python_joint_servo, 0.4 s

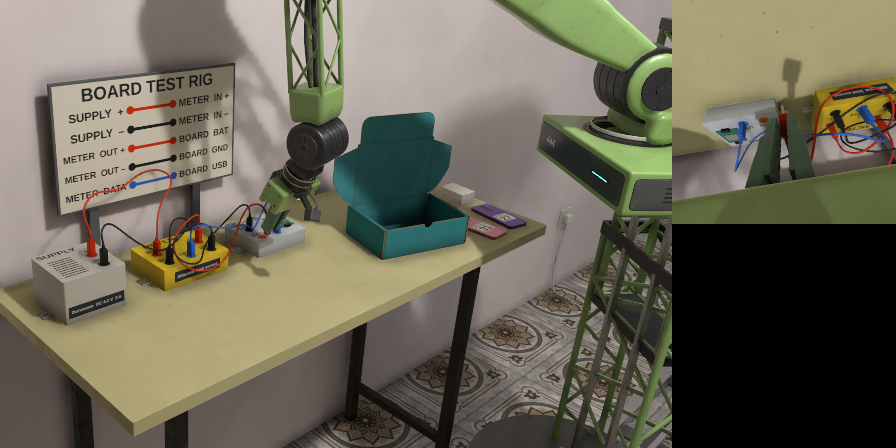R joints 0 58 128 40 -31 8, 746 -83 885, 31 -33 -89, 73 68 0, 10. Torso joints 857. Base. Camera 878 1272 1502, -18 -90 -40, -98 16 8
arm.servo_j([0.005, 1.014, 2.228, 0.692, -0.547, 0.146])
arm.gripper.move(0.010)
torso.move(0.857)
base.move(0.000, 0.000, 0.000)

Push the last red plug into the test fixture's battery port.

arm.servo_j([0.107, 1.064, 2.276, 0.451, -0.761, 0.148])
arm.gripper.move(0.000)
